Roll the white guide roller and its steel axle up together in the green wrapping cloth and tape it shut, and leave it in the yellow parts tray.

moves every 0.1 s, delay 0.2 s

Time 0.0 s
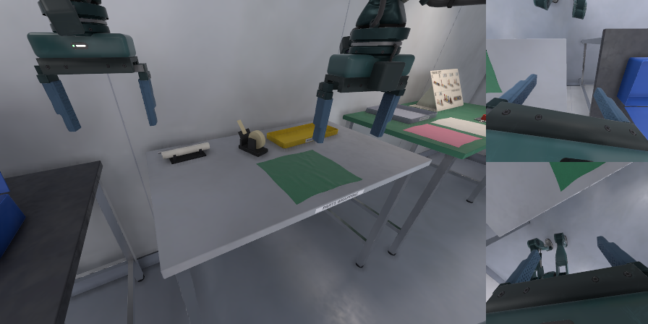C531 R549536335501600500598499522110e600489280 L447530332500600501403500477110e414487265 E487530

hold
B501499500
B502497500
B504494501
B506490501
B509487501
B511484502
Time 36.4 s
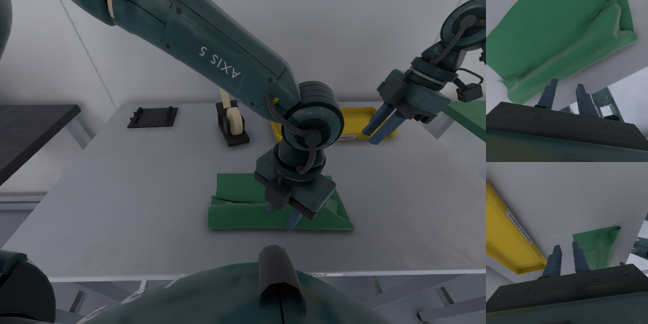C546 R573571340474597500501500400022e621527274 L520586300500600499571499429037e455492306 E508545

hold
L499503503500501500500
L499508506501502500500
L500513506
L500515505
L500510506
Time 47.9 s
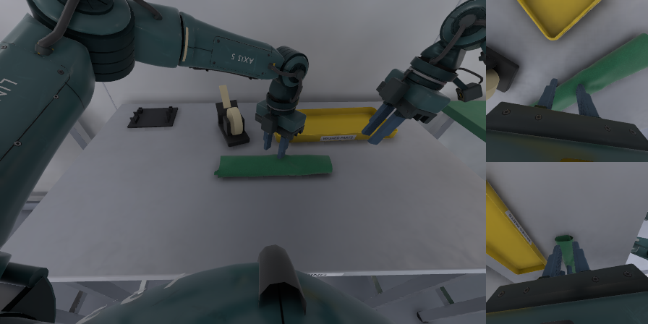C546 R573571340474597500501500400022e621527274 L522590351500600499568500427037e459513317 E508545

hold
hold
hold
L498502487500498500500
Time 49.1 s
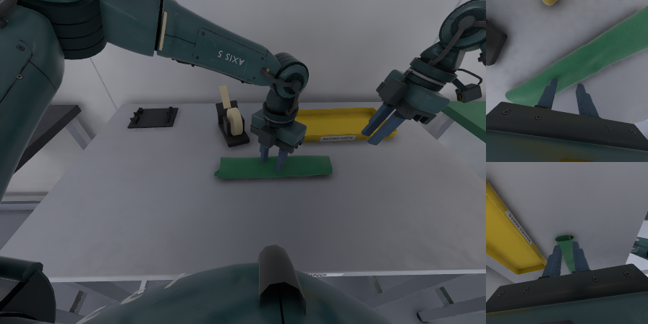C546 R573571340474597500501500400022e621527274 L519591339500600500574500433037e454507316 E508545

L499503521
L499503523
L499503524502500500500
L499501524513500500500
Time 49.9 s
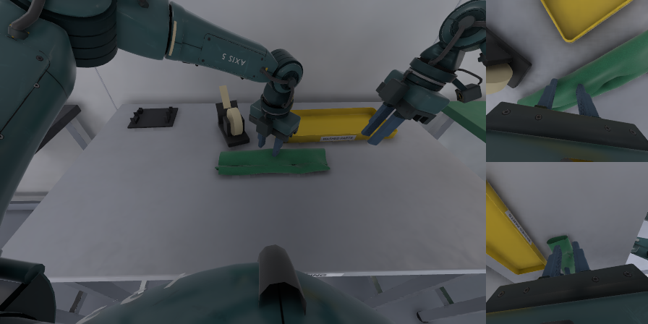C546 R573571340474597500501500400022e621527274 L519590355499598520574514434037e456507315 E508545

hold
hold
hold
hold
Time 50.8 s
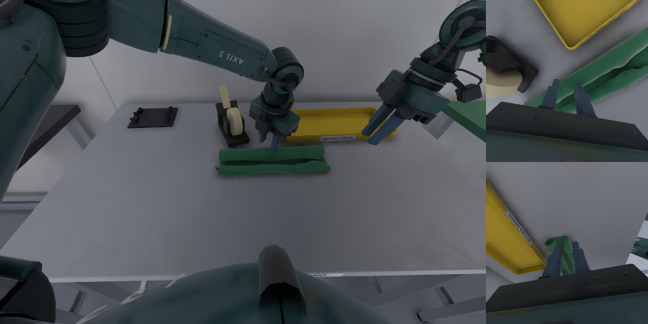C546 R573571340474597500501500400022e621527274 L519587354500598521564515425030e454505314 E508545

L500506471488540505500
L500512480492527503500
L500519490496513501500
L499522497498504500500
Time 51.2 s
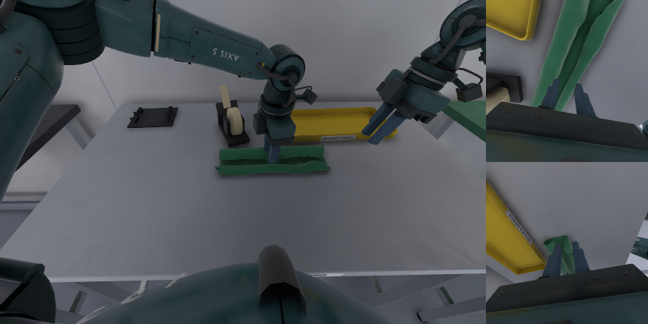C546 R573571340474597500501500400022e621527274 L519588342500600503511503401030e451510317 E508545

L500520500
L500512500
hold
L500500500
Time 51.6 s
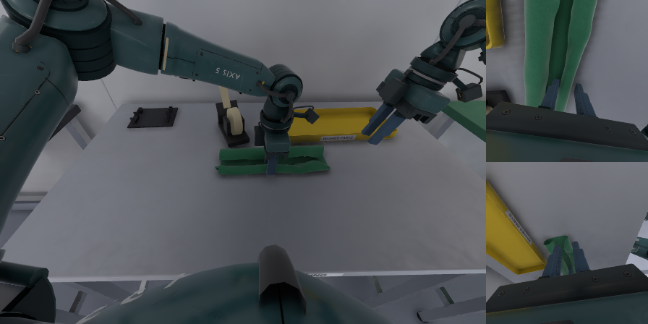C546 R573571340474597500501500400022e621527274 L519597340500600500505500400030e452515319 E508545

hold
L500500500500500500482
L500500501
L500500502
L500500502500500501500
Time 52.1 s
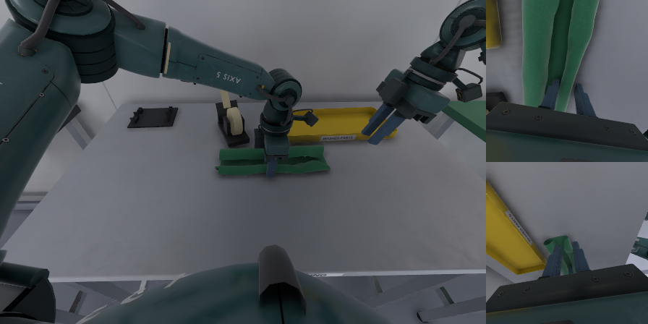C546 R573571340474597500501500400022e621527274 L519597340500600500505500400022e452515319 E508545

L500501499
L501501491
L501501483
L501500477e500489496
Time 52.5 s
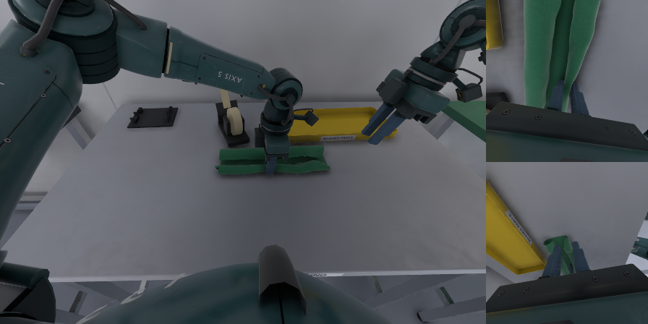C546 R573571340474597500501500400022e621527274 L519597340499600500505500400015e452515319 E508545

L501500476
L501500475
L501500476500500500500
L501500476
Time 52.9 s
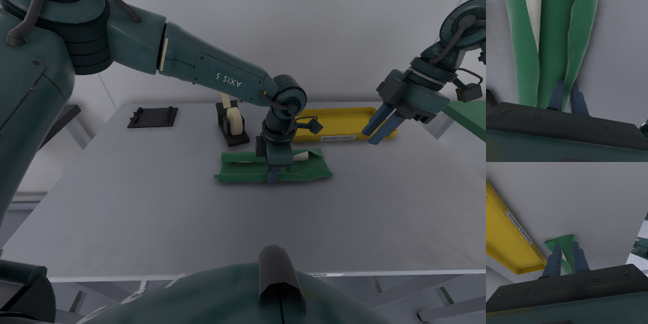C546 R573571340474597500501500400022e621527274 L519597331499600500505500400014e452510317 E508545

L501500478
L501500487
hold
hold
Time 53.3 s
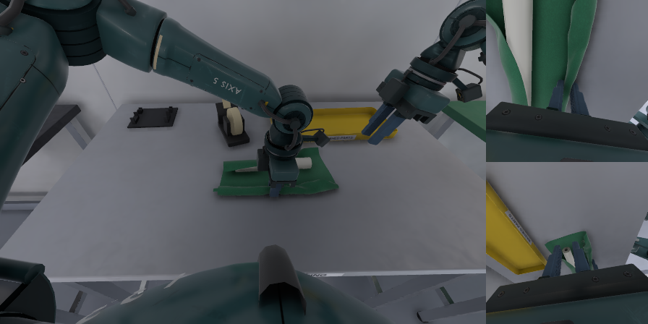C546 R573571340474597500501500400022e621527274 L520597321500600500505500400014e453508316 E508545

hold
hold
L500490501500492500514
L501481503500483500500
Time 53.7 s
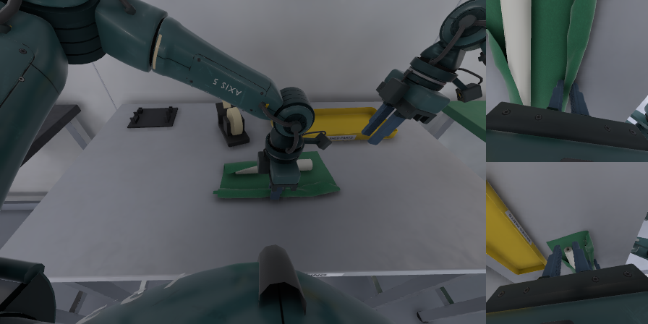C546 R573571340474597500501500400022e621527274 L520597321500600500505500400014e453508316 E508545

L502483508501468500500
L503493510500457499500
L503498510500456499500e508491494
L503501509500463500500
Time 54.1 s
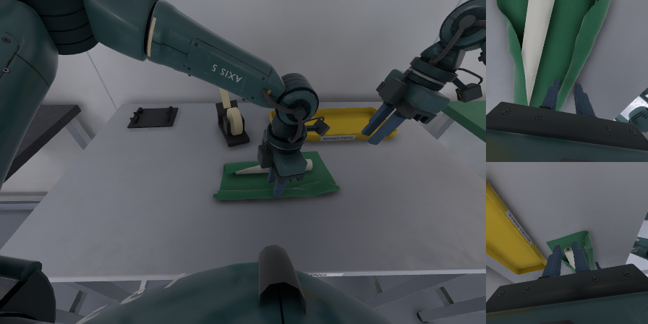C546 R573571340474597500501500400022e621527274 L520591323500600500538500408028e453504314 E508545

L502508504500478500500
L501514501
L499512496
L500505493
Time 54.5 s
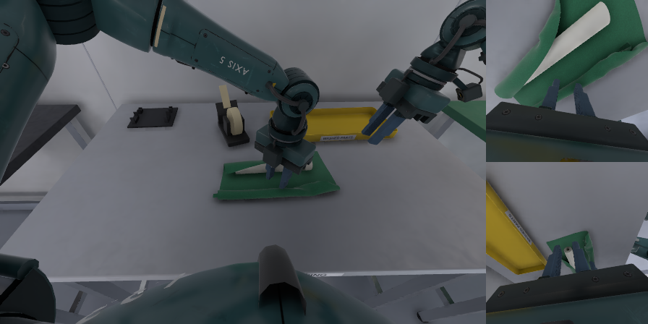C546 R573571340474597500501500400022e621527274 L521593326500600500574499433028e456503313 E508545

L500503485
L501503477
L501503472501500501500
L501503472
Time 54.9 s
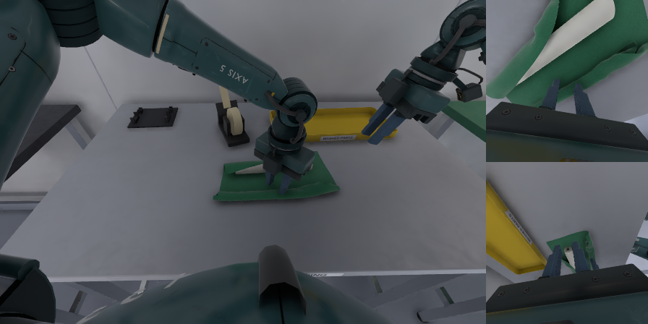C546 R573571340474597500501500400022e621527274 L521595322501600500574499433028e457502312 E508545

L501501472500501500497
L501502473499501500509
L500503480
L500501489
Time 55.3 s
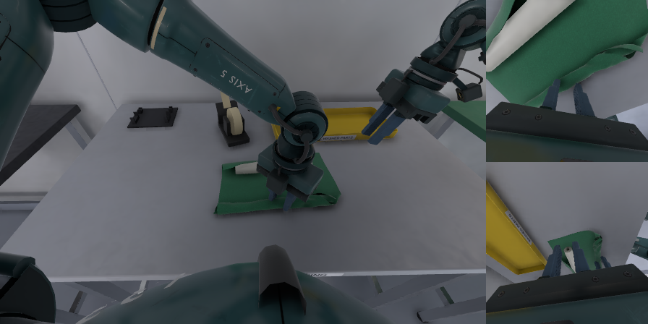C546 R573571340474597500501500400022e621527274 L522595310500600501574500433026e460498309 E508545

L500491495
L500482498
L500485499
L500494500
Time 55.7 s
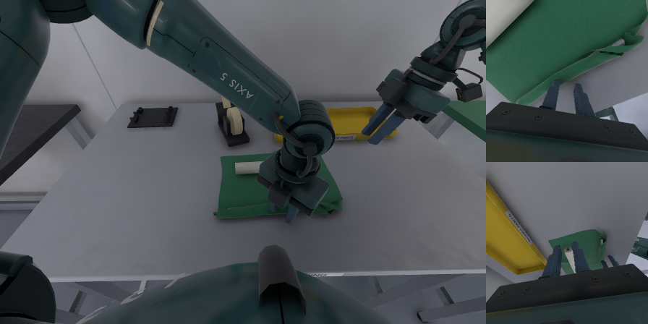C546 R573571340474597500501500400022e621527274 L522592306500600500574500433028e459495308 E508545

hold
hold
hold
hold
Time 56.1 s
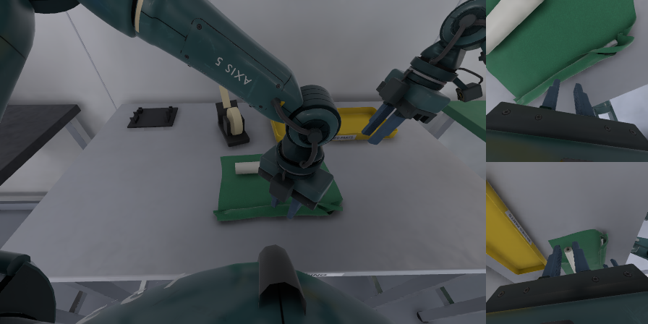C546 R573571340474597500501500400022e621527274 L522590306500600500574500433028e458495308 E508545

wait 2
L503503517
L506508531
L504514523e506512507
L501516507
L500510497
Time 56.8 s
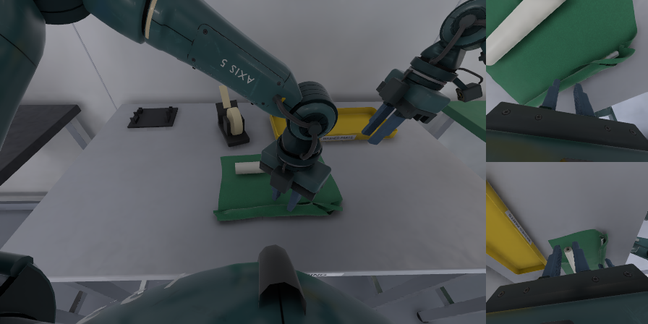C546 R573571340474597500501500400022e621527274 L524592314500600500574500433028e459499310 E508545

L500504493
L500503485
L501503476
L501503472
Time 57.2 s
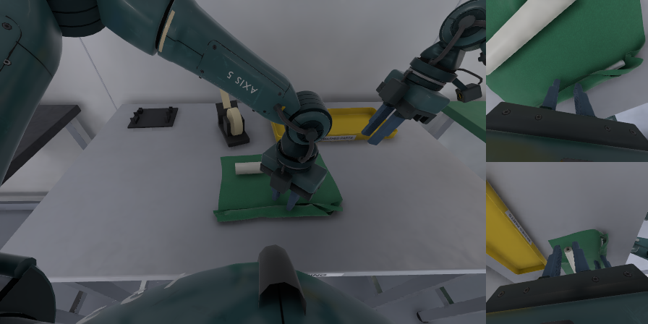C546 R573571340474597500501500400022e622527274 L524595313501600500574499433028e461499310 E508545

L501502472500500501500
L501502471
L501502473
L500501480
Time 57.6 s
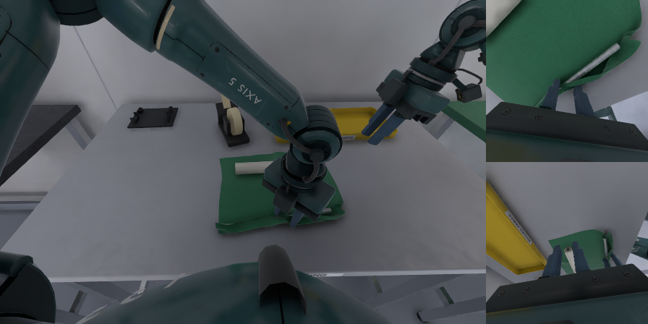C546 R573571340474597500501500400022e621527274 L524595302500600500574500433028e464496307 E508545

L500500488
L500490494
L500481497
L500484500
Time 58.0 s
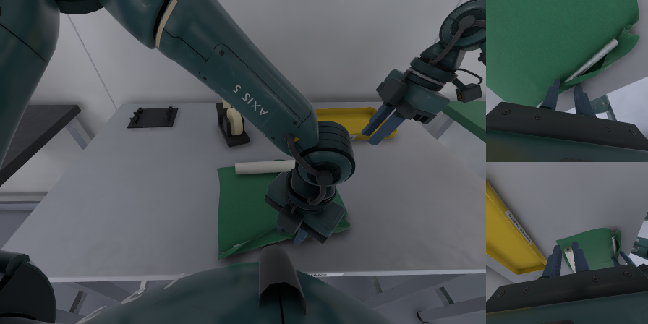C546 R573571340474597500501500400022e621527274 L525595295500600500574500433028e466494305 E508545

hold
hold
hold
hold
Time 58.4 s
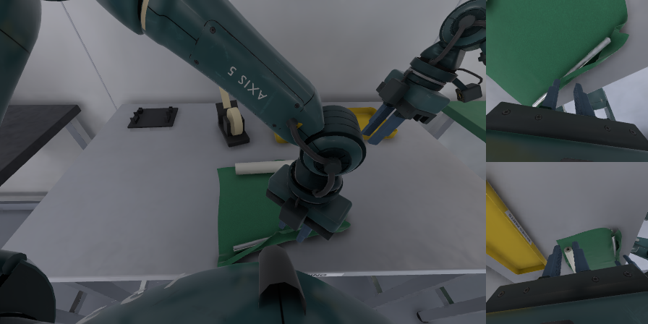C546 R573571340474597500501500400022e621527274 L525590294500600500574500433028e464493305 E508545

hold
L503495500500507500495
L507490502500516500500
L516491506500526500500
L523496510500533500500
L523499510500530500500
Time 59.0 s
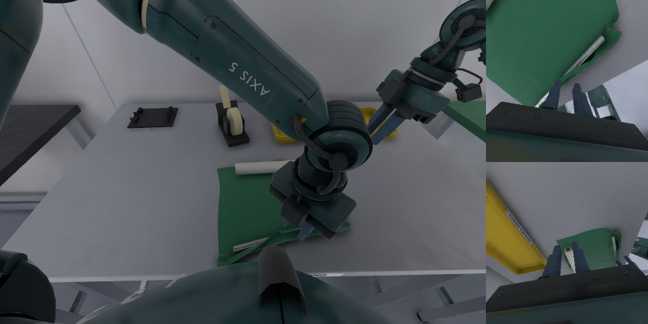C546 R573571340474597500501500400022e621527274 L527587295500600500563500422023e464495306 E508545

L518500508500522500500
L509500504500512500500
hold
hold
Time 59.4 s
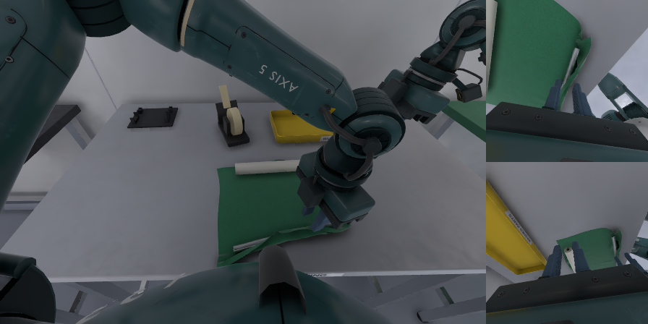C546 R573571340474597500501500400022e621527274 L535587299500600500529500404023e468501309 E508545

L500500500
L498500499500500500497
L485500496e489492499
L470500492e476487499
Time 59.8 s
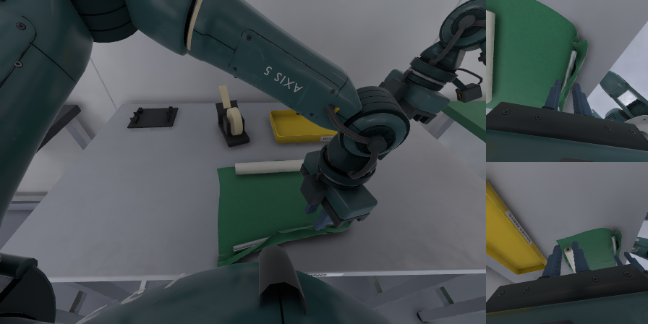C546 R573571340474597500501500400022e621527274 L535587299500600500527500404022e468501309 E508545

L455501488e464485499
L447502485
L445503484
L450506486500501500500
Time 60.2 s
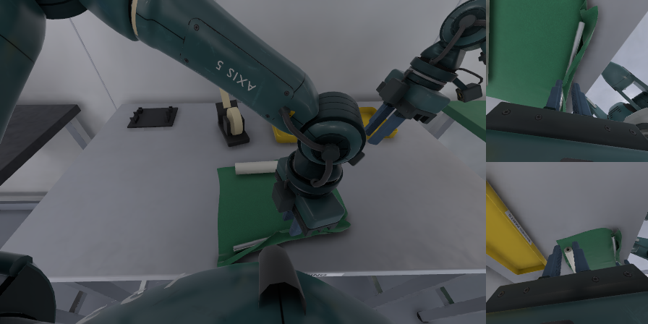C546 R573571340474597500501500400022e621527274 L518587294500600500527500404020e454494308 E508545

L467514491
L485520496
L497522499
L499519500
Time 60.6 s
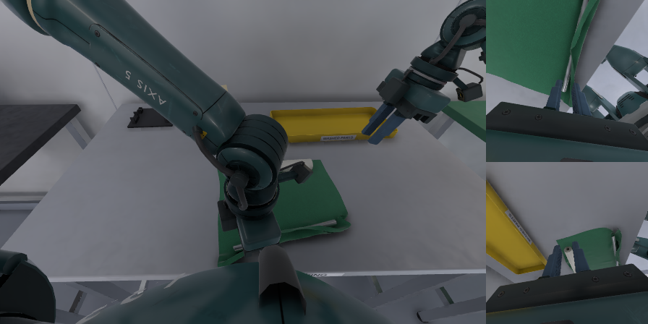C546 R573571340474597500501500400022e622527274 L503592290501600500526500403020e445494308 E508545

L500511501
hold
hold
hold
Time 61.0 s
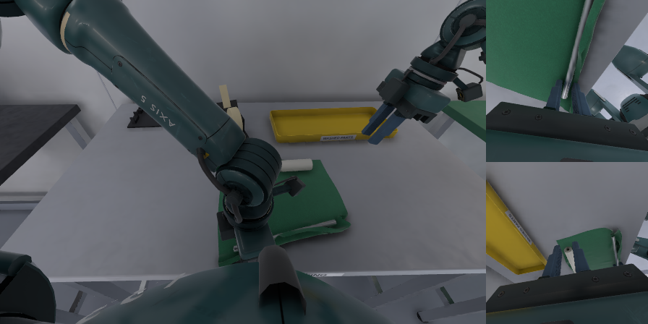C546 R573571340474597500501500400022e621527274 L503597290500600500526500403020e447496310 E508545

hold
hold
L500500500500500500480
hold
L500499500
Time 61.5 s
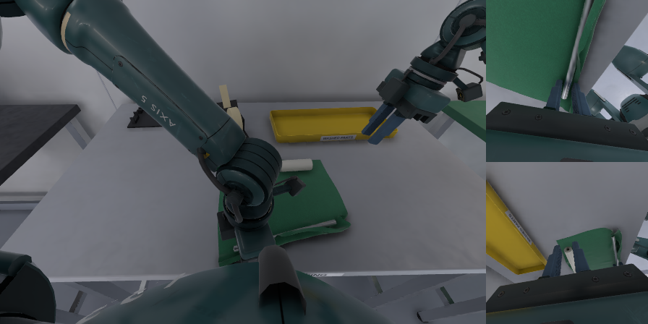C546 R573571340474597500501500400022e621527274 L503597290500600500526500403016e447496310 E508545

hold
hold
hold
L500498501
L500494505500501500500
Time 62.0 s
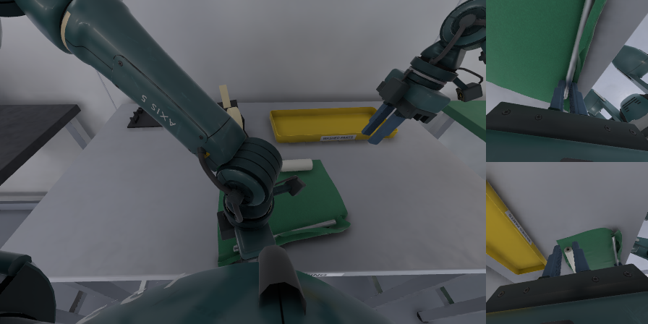C546 R573571340474597500501500400022e621527274 L503597290500600500526500403011e447496310 E508545

L500491511500503500500
L500494516500506499500e489501501
L500498520500508499500
L499499521500509499500
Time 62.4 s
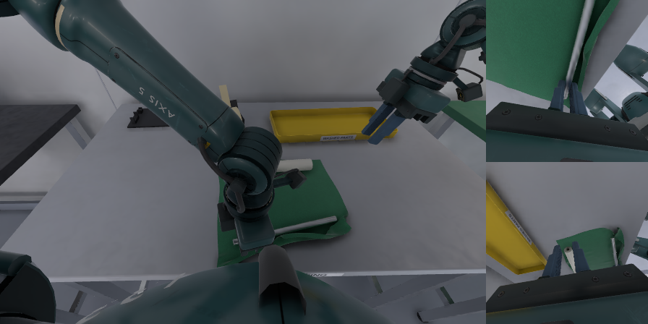C546 R573571340474597500501500400022e621527274 L503595294500600500521500402011e444496310 E508545

L499501518500508499500
L500505511501505500500
L500507506501502500500
hold
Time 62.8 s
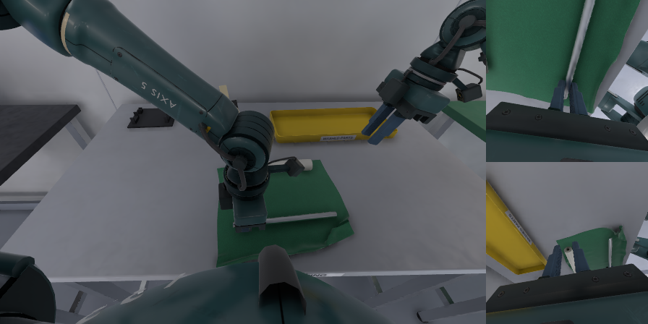C546 R573571340474597500501500400022e622527274 L503596301500600500510500401011e441499312 E508545

L500501500
hold
hold
L501501500500500500537
L501499500
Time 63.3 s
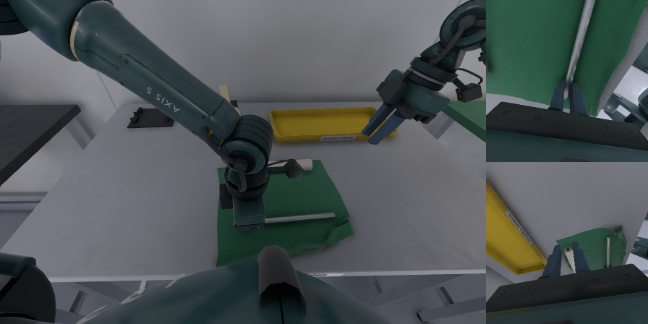C546 R573571340474597500501500400022e621527274 L503597302500600500510500401011e441500312 E508545

L500488500
L501477503
L507475517
L515478533
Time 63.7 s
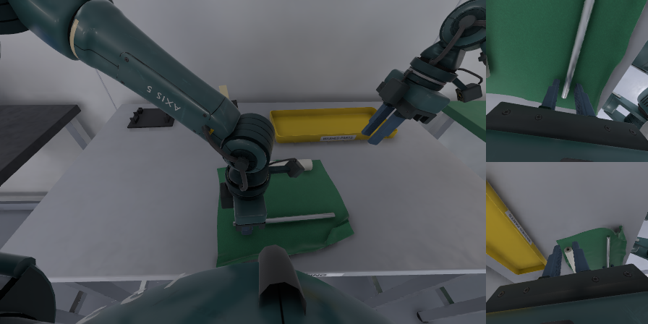C546 R573571340474597500501500400022e621527274 L503594302500600500510500401038e440498311 E508545

L521488545499500500500e510509506
L525497552e518514509
L526501556
L525501554
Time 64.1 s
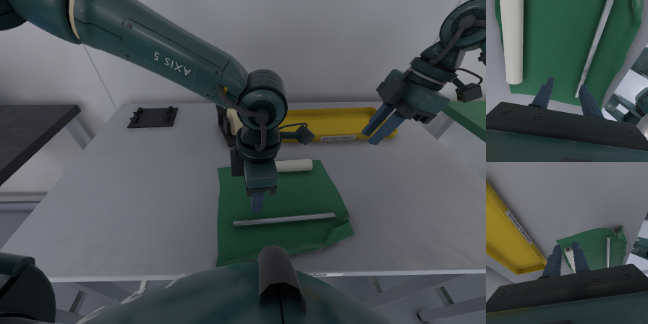C546 R573571340474597500501500400022e621527274 L510587317500600500510500401048e443502313 E508545

L521500546
L517501536
L510501520
hold
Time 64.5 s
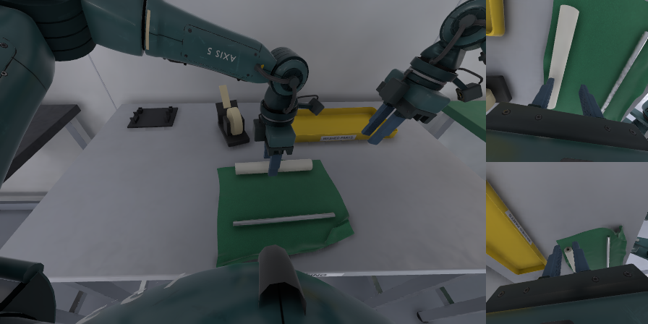C546 R573571340474597500501500400022e621527274 L519587338500600499510499401048e452510317 E508545

hold
hold
L500509500500501500494
L501518499
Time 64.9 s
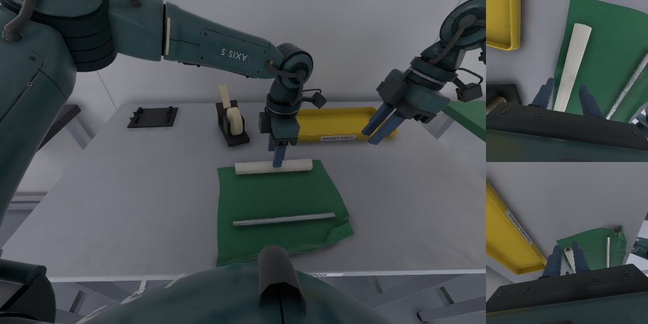C546 R573571340474597500501500400022e621527274 L521587342500600500510500401048e453510317 E508545

L501522499500501500500
L501520498
L500512499500501500500
hold
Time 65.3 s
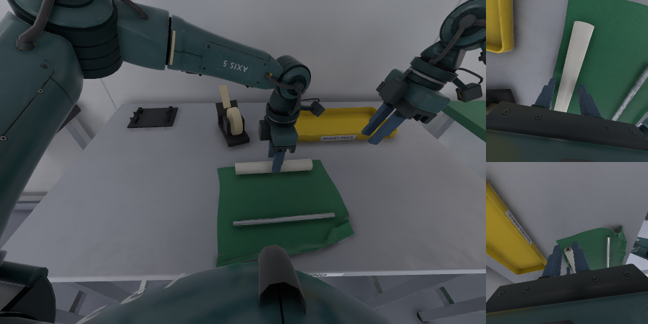C546 R573571340474597500501500400022e621527274 L521594341500600500509500400042e455515318 E508545

L500500500
hold
L500500500500500500460
L500500500500500500460
L500500500500500500460
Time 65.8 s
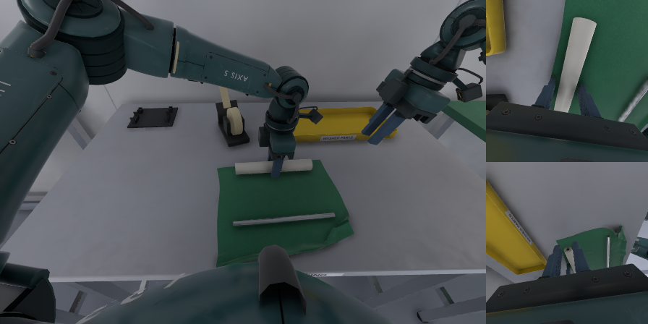C546 R573571340474597500501500400022e621527274 L521596341500600500508500400042e455515319 E508545

hold
hold
hold
L500498499
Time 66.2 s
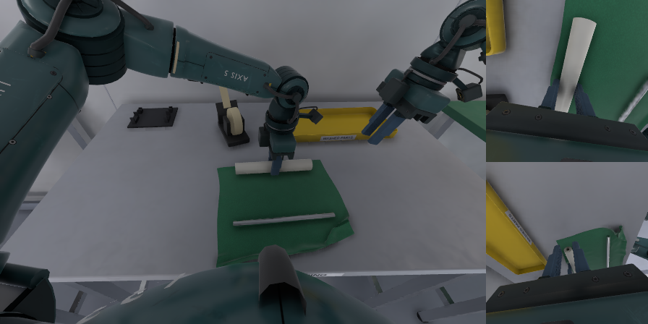C546 R573571340474597500501500400022e621527274 L521596341500600500508500400030e455515319 E508545

L500490497
L501483492
L502486477e497483494
L502493463500499500500e498481493
L502498456e500483493
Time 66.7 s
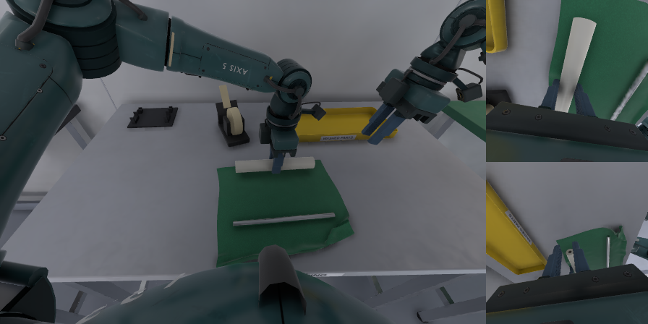C546 R573571340474597500501500400022e621527274 L522591336500600500508500400030e454511317 E508545

L503501456500499500500
L503505460
L502508467
L501511481
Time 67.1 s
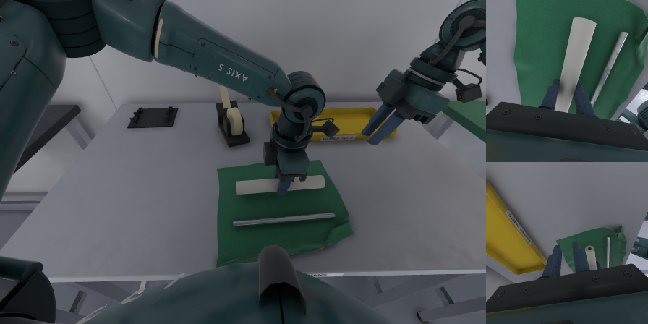C546 R573571340474597500501500400022e621527274 L523592318500600500509500400030e455505314 E508545

L500511493
L500508499
hold
hold
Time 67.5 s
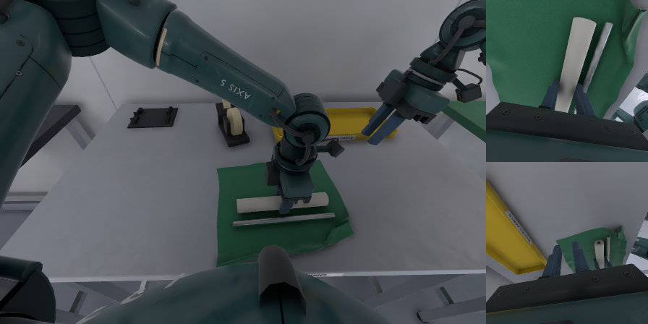C546 R573571340474597500501500400022e621527274 L523596313500600500509500400030e457506314 E508545

hold
L500501501500500500510
L500501501500500500505
hold
hold
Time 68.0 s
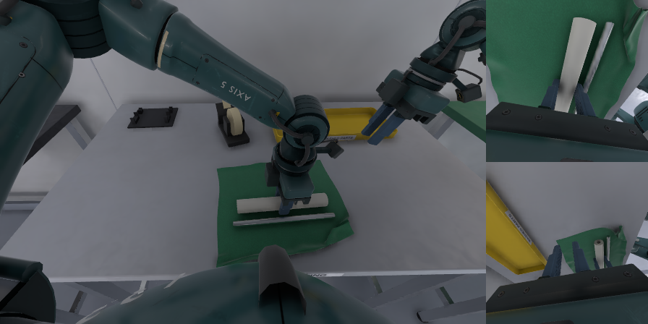C546 R573571340474597500501500400022e621527274 L523596313500600500509500400034e457506315 E508545

R497502491500500498500 L500493500
R491507476500499495500 L500481500
R486512460500497492500 L493475491
R481515447500497490500 L480479477
